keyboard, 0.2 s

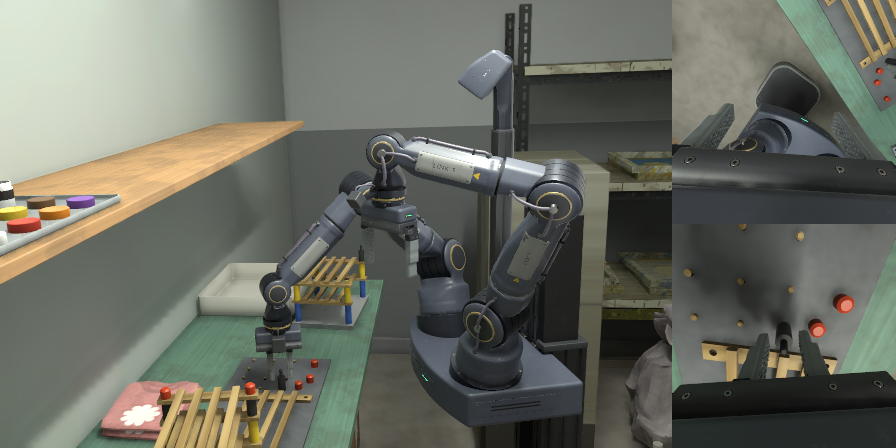R -168 741 1473, 0 100 0, 99 0 11, 33. L 89 383 1211, 0 100 0, -62 0 79, 110. Base. Camera 793, -1 24 97, 100 4 0

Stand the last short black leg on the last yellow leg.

R> f13
